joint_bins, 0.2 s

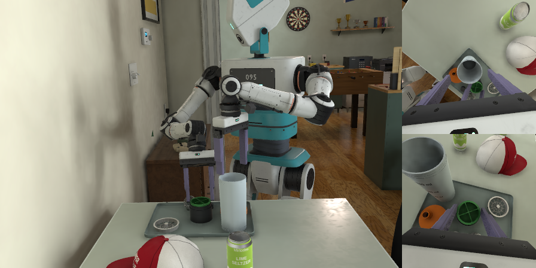R joints 44 22 -59 98 -143 74 23, 534 -13 83, 42 31 -85, 60 -80 0, 72. L joints 75 20 -61 80 -109 110 135, 529 118 220, 0 0 -100, 99 -13 0, 114. Torso joints 376. Base. Camera 1534 699 603, -80 -55 -23, -56 83 -5

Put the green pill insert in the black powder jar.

128 128 128 128 128 128 128 166 128 128 128 128 128 128 128 227 128 128 128 128
